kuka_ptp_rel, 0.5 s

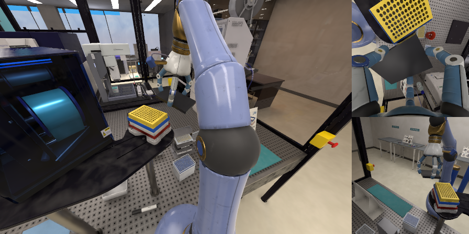R joints 13 4 1 52 11 113 18, 414 -25 585, 22 14 -97, 89 -42 14, 91, tips 0 -58 146, 41 20 147, -49 27 146. Torso joints 582. Base. Camera 21 119 765, 76 -32 -56, -38 -92 0

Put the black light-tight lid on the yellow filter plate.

PTP_REL {A1 0.09, A2 -0.07, A3 -0.06, A4 0.06, A5 0.07, A6 0.01, A7 -0.11}
GRIP(75.4)
SET_base({forward 2.1, left 36.6, turn_left 0.13})
